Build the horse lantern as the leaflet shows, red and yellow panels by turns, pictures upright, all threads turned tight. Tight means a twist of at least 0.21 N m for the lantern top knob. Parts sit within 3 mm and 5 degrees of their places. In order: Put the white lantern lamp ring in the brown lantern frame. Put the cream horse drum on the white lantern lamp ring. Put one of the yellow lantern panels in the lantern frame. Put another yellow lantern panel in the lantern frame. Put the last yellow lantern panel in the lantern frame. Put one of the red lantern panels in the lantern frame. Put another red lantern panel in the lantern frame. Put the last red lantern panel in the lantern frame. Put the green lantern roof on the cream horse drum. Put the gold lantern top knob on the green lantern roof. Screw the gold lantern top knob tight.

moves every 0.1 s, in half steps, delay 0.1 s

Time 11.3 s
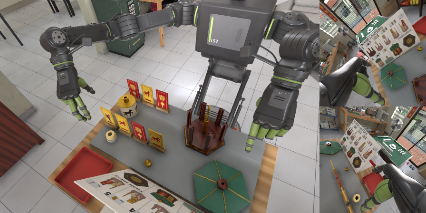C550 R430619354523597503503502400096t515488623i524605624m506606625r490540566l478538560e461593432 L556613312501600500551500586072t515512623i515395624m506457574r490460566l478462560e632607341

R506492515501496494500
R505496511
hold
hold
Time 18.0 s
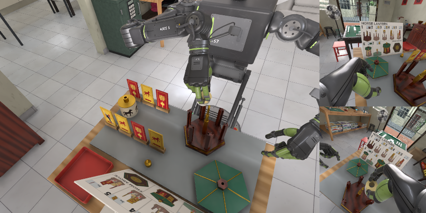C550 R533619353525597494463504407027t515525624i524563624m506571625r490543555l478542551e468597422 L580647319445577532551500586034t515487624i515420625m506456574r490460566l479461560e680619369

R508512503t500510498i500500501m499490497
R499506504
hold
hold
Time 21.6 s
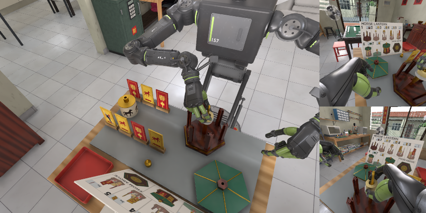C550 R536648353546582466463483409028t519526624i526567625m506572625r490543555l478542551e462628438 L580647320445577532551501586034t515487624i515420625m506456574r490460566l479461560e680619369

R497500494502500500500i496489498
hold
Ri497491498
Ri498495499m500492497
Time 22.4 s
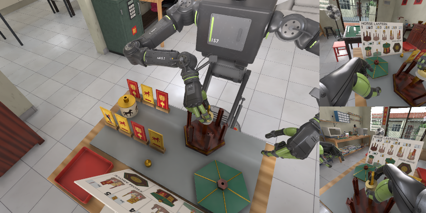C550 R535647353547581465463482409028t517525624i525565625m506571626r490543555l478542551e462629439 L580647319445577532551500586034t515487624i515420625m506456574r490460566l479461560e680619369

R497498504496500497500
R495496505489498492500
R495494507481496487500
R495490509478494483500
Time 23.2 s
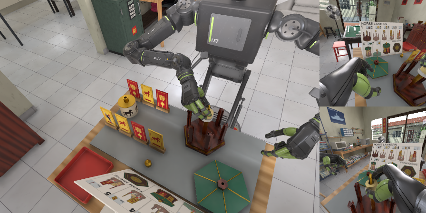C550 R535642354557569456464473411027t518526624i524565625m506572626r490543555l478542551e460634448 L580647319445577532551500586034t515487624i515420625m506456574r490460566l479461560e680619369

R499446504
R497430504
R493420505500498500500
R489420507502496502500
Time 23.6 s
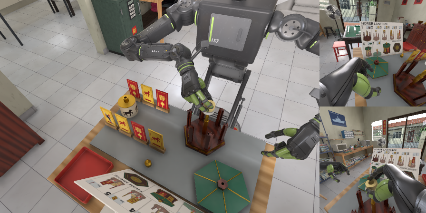C550 R535629354558568455464472411027t518527624i524565625m506572626r490543555l478542551e458627445 L580647319445577532551500586034t515487624i515420625m506456574r490460566l479461560e680618369

R468454512505486505500
R441498520509472507500
R422534526509464509500
R418552526507464509500
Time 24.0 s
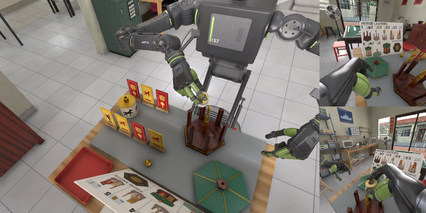C550 R526624357560573467478476405027t518527624i524565625m506572626r490543555l478542551e454616450 L580647319445577532551500586034t515487624i515420625m506456574r490460566l479461560e680618369

R422564524507466509500
R426572523507466509500
R433580521505466511500
R439584522505468511500
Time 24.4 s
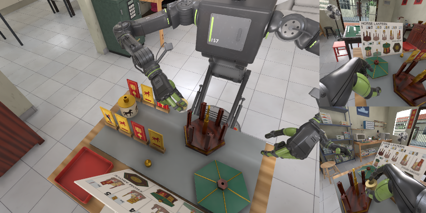C550 R509638362561578487504480402027t518527624i524565625m506572626r490543555l478542551e450615462 L579647319445577532551500586034t515487624i515420625m506456574r490460566l479461560e680619369

R449588520503474508500
R457592517501478508500
R472582512501486506500
R489562507e506520497
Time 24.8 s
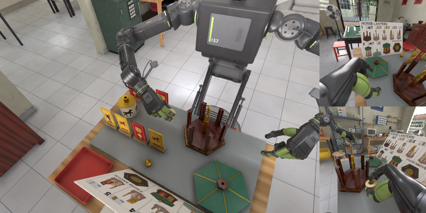C550 R498658366557582499523483404027t518527624i524565625m506572626r490543555l478542551e452624464 L579647319445577532551500586034t515487624i515420625m506456574r490460566l479461560e680618369

R497538504500498502500
hold
hold
hold
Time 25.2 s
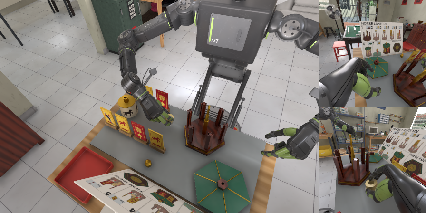C550 R498666367556583500525484405027t518527624i524565625m506572626r490543555l478542551e453627464 L579647319445577532551500586034t515487624i515420625m506456574r490460566l479461560e680619369

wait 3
R500498500
hold
hold
R502518502
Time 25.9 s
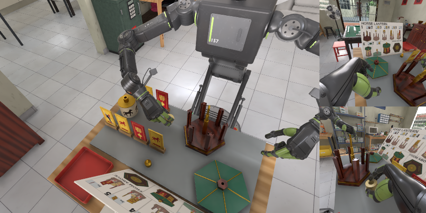C550 R498665366556583500525484405027t518527624i524565625m506572626r490543555l478542551e453627464 L579647319445577532551500586034t515487624i515420625m506456574r490460566l479461560e680619369

R502538502
R499544504
R498538502
R500526502
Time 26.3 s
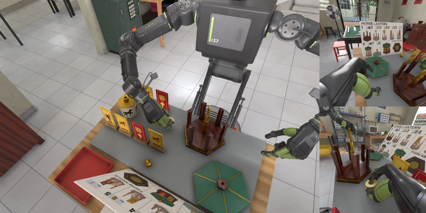C550 R498672366556583501525484405027t518527624i524565625m506572626r490543555l478542551e454630463 L579647319445577532551500586034t515487624i515420625m506456574r490460566l479461560e680619369

R500514502
Ri499495499m500490497
hold
hold
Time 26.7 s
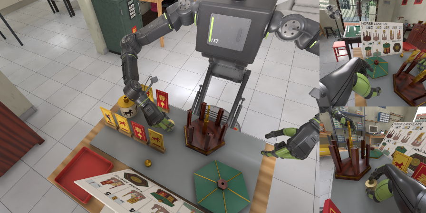C550 R498676366556583500525484405027t518527624i525565625m506572626r490543555l478542551e455632463 L579647319445577532551500586034t515487624i515420625m506456574r490460566l479461560e680619369

R500500502t500508498i499497499m500495498
Rt500499500i500499500m500499500
Rt500498500i500502500m500502500
Rt500496500i500504500m500504500
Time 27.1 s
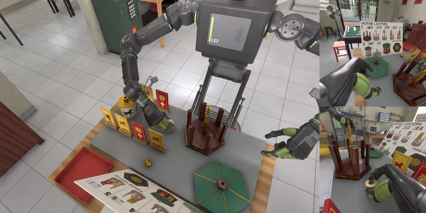C550 R497676366556583500525484405028t518526624i525566625m505572626r490543555l478542551e455632463 L579647319445577532551500586034t515487624i515420625m506456574r490460566l479461560e680619369

Rt499490500i500514500m500510499r500499502l500499501
Rt498482500i499523499m501518498r500496504l501497503
Rt498485500i499519499m501512499r500499505l501498505
Rt498491500i499508500m501504500r500499503
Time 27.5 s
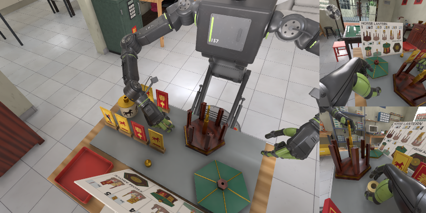C550 R497677366556583501525484405050t517516624i525579625m505583625r490542557l478540552e455632463 L579647319445577532551500586034t515487624i515420625m506456574r490460566l479461560e680619369

Rr500500506l500500502
Rl500500503
R500494502501504504500t499500500i500499500r500500504
R500490502505510511500r500500502l500500503
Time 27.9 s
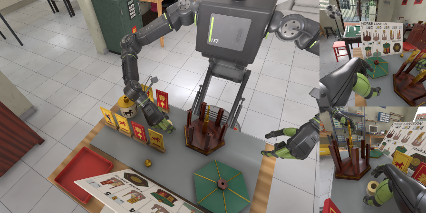C550 R498677366556583501525484405066t516507624i524587625m506587625r490540564l478539556e455632463 L579647319445577532551500586034t515487624i515420625m506456574r490460566l479461560e680619369

R500486502508514517500
R500484502511518522500l501500501
R498484502511520524500e487454490
R498486500511520524500e490458487
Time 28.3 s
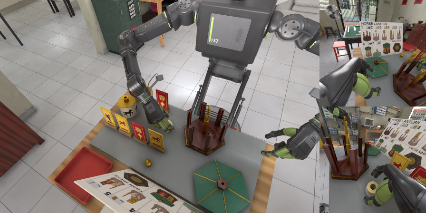C550 R497674366546589500517492402065t515507624i524587625m506587625r490540566l478539559e453626463 L579647319445577532551500586034t515487624i515420625m506456574r490460566l479461560e680619369

R500488500511520522500
R500492502512518520500
R498492502508516517500
R498494500504510513500
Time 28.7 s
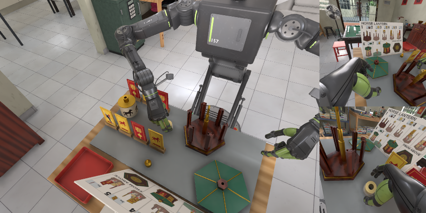C550 R496673366531595502503502400065t515507624i524587625m506587625r490540566l479539559e451619460 L580647319445577532551500586034t515487624i515420625m506456574r490460566l479461560e680619369

R500496500503506506500
R500498502
hold
hold
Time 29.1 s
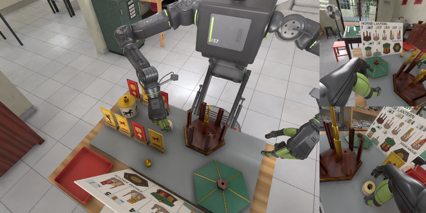C550 R496672366526597503497504400065t515507624i524587625m506587625r490540566l479539559e451618458 L580647319445577532551500586034t515487624i515420625m506456574r490460566l479461560e680619369

R500512502t500506500i500495500m500495500
R498524502
R500528502i500495500m500495500
R500522502t500504500i500495500m500495500
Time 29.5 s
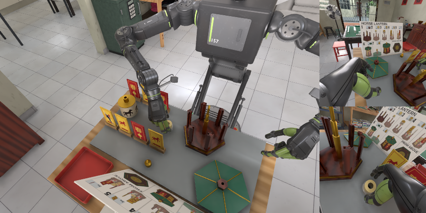C550 R495676366526597503497504400056t515511624i524583625m506583625r490540566l479539559e452620458 L580647319445577532551500586034t515487624i515420625m506456574r490460566l479461560e680619369

R499512504t500504500i500495500m500495500
Rt500504500i500495500m500495500
R500498502t500504500i500495500m500495500
Rt500504500i500495500m500495500
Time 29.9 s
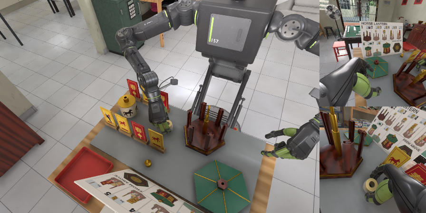C550 R495678366526597503497504400046t515516624i524577625m506577625r490540566l479539559e452621458 L579647319445577532551500586034t515487624i515420625m506456574r490460566l479461560e680619369

Rt500504500i500495500m500495500
Rt500504500i500495500m500495500
Rt500504500i500495500m500495500
R500492502t500504500i500495500m500500499
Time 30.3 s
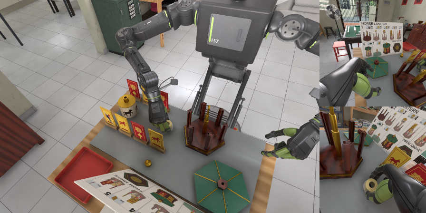C550 R496678366526597503497504400036t515520624i524570625m506572626r490540566l479539559e452621458 L580647319445577532551500586034t515487624i515420625m506456574r490460566l479461560e680619369

R499464504t500499500i500495500m500501500
R502432502t500506499i499498499m500497499
R510406497500504500500t501513497i499495498m500493498r500500497l500500498e493458493
R523396495500506500500m500493498e496454481
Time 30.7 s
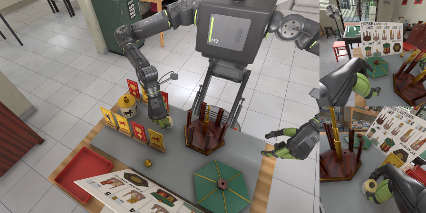C550 R496668366526597503497504400034t515520624i524569625m506570625r490540566l479539559e451618458 L579647319445577532551500586034t515487624i515420625m506456574r490460566l479461560e680619369

R538396491500508500500t501510498i500496499m500495499r500500497l501500497e502458468
R548400486500512500500t501511498i499495499m500494499r500500497e508456455
R557404483500516500500t501513498i499494499m500493498r500500497l501501498
R563410482500516500500t501514497i499493498r500500497l500500498
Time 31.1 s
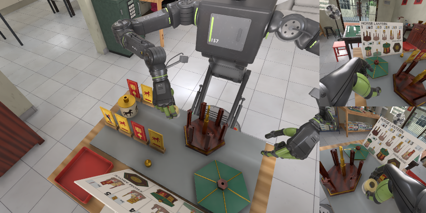C550 R505646363526597501489504401033t515522624i524569625m506570625r490540562l479539556e452609452 L579647319445577532551500586034t515487624i515420625m506456574r490460566l479461560e680619369

R569414479500518500500t502516496i499492498m499492497r500500497l500500498
R574420477500520500500l500500498
R578424476500520500500r500501497l500501498
R580434476500520500500l500501498
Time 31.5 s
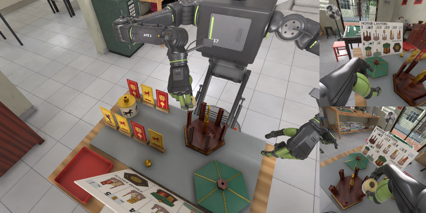C550 R520628357526597497475504403032t515522624i524569625m506569625r490540559l479540553e458599437 L580647319445577532551500586034t515487624i515420625m506456574r490460566l479461560e680619369

R571460479500520500500e553456434
R559486484498516500500t501513498i499493499m500494498r499501499l500501499
R531502492498510500500t501515497m500493498
R508508499t500510498i500494499m500495499r500501499l500501499
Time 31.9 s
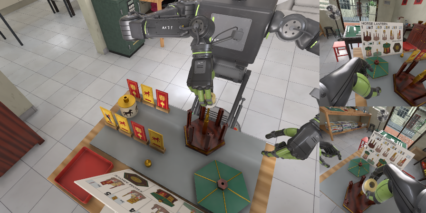C550 R535622353525597493463504407032t515522624i523569625m506569625r490541557l478541551e468590423 L580647319445577532551500586034t515487624i515420625m506456574r490460566l479461560e680618369

Rt500511498r500501499
R499502504r500502499
hold
hold
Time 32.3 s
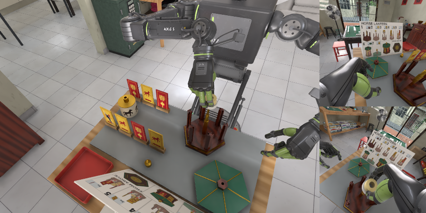C550 R535623352525596493461503408032t515522624i524569625m506569625r490543556l478542551e469590422 L579647319445577532551500586034t515487624i515420625m506456574r490460566l479461560e680618369

hold
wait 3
R497498504
hold
hold
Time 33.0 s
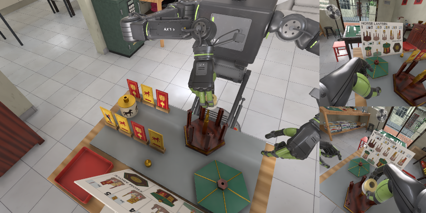C550 R535623352525596493462503408032t515522624i524569625m506569625r490543556l478542551e469591422 L580647319445577532551500586034t515487624i515420625m506456574r490460566l479461560e680618369

hold
R499500504503500508500
R501504504504498517500
R503514504502498512500
R500524502501500504500
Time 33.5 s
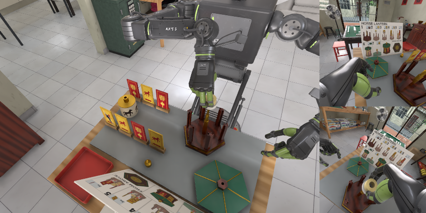C550 R535624353520598495462503408032t515522624i524569625m506569625r490543556l478542551e471589421 L579647319445577532551500586034t515487624i515420625m506456574r490460566l479461560e680618369

R500540502t502511498i498494498
R497554504
R497570504
R499576504e496538499
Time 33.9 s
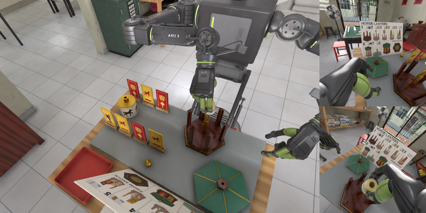C550 R535633353518598496462503408032t515522624i523569625m506569625r490543556l478542551e471594420 L580647319445577532551500586034t515487624i515420625m506456574r490460566l479461560e680618369

R502566502
R500550502t501512498m501494498
R499542504t501511498m501495498
R499538504499500496500
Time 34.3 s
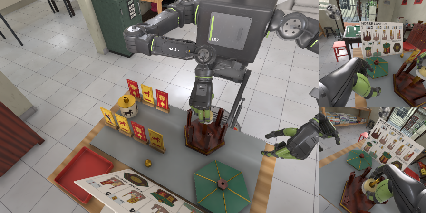C550 R535647352518598496462503408032t515522624i523569625m506569625r490543556l478542551e471601420 L580647319445577532551500586034t515487624i515420625m506456574r490460566l479461560e680618369

R497544504495500491500
R496554503495500491500
R497560504497500494500e497536508
R499558504
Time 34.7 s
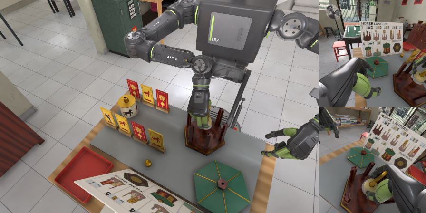C550 R535658353522597494462503407032t515522624i523569625m506569625r490543556l478542551e469609422 L580647319445577532551500586034t515487624i515420625m506456574r490460566l479461560e680618369

R499542504
R500524502
R500514502i500495499
hold
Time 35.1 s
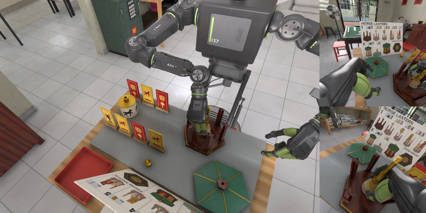C550 R535668353523597493462502407032t515522624i523569625m506569625r490543556l478542551e469614423 L580647319445577532551500586034t515487624i515420625m506456574r490460566l479461560e680619369

R500500502
hold
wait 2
Rt500506499i499497499m500497499
R499496504t499500500i500499500m500499500
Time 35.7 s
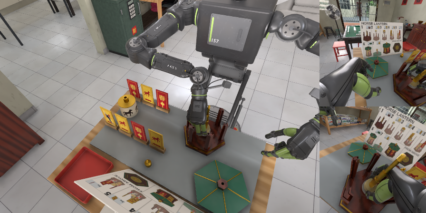C550 R535669352523597493462502407032t515522624i524569625m507569625r490543556l478542551e469615423 L580647319445577532551500586034t515487624i515420625m506456574r490460566l479461560e680619369

Rt500498500i500502500m500502500
Rt500496500i500504500m500504500
Rt501494500i500509500m500508500r500499502l500499501
Rt500495500m500507500r500496504l501497503
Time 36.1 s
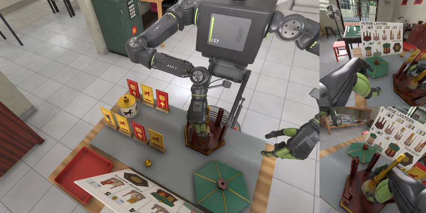C550 R535668353523597493462502407039t515518624i524572625m507572625r490543556l478542551e469615423 L580647319445577532551500586034t515487624i515420625m506456574r490460566l479461560e680619369

Rt500498500r500499505l501498505
Rr500499503
Rr500501504l500500502
R500496502l500500503
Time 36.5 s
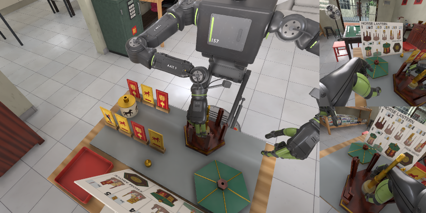C550 R535668353523597493462502407048t515515624i524578625m507578625r490541561l479539555e469615423 L580647319445577532551500586034t515487624i515420625m506456574r490460566l479461560e680619369

R500480502r500501503
R500454502r500500502l500500503
R498434502
R499426504r500499501e501456494
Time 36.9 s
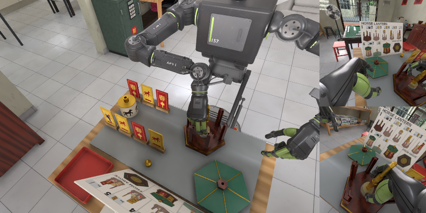C550 R535662353523597493462502408048t515515624i524578625m507578625r490542564l478539558e469613423 L580647319445577532551500586034t515487624i515420625m506456574r490460566l479461560e680619369

R499422504r500499501e499450496
R500422502e501450494
R500424502r500499501
R500422502
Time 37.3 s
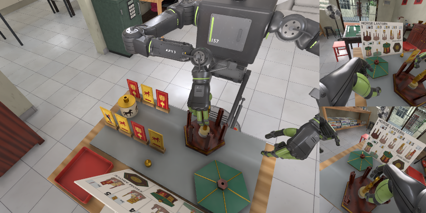C550 R535646353523597493462502408048t515515624i524578625m507578625r490541565l478539559e468603422 L580647319445577532551500586034t515487624i515420625m506456574r490460566l479461560e680619369

R483430510500502502500
R456444525501504504500
R431464537501504504500
R413484545501504506500
